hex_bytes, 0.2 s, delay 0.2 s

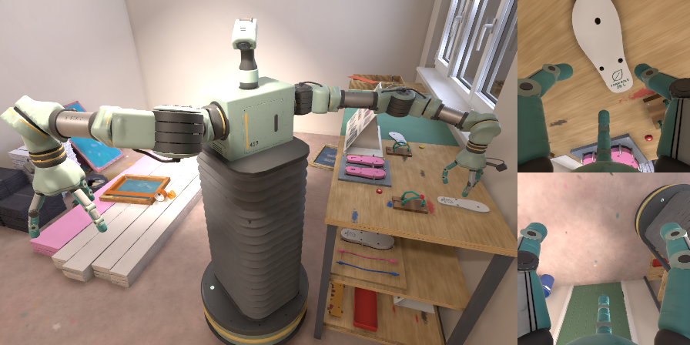R -435 430 532, 0 100 0, 81 0 58, 142, tips 0 -82 147, 71 41 147, -71 41 147. L 747 634 926, 0 100 0, -28 0 -96, 86, tips 0 51 147, 44 -26 147, -44 -25 147. Base. Camera 709, -1 52 86, 100 3 0

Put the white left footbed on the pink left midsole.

8008008008008008000008008008008008008008008008007ED81290B7E4803800654800800800800800800800800800800800800
